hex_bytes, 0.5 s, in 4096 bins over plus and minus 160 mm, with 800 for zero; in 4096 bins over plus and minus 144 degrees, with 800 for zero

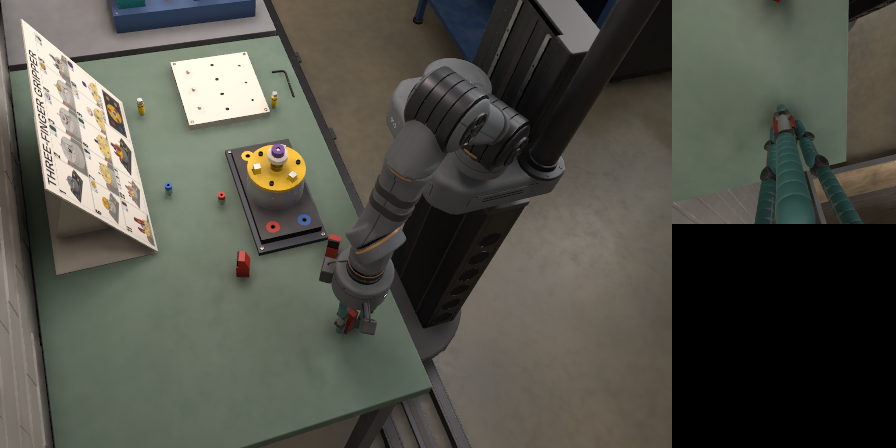R 163 1111 537, 0 100 0, 67 0 74, 30. Base. Camera 1138, 10 82 56, 99 -12 0

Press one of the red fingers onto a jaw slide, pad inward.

828803723800800800D67800800800
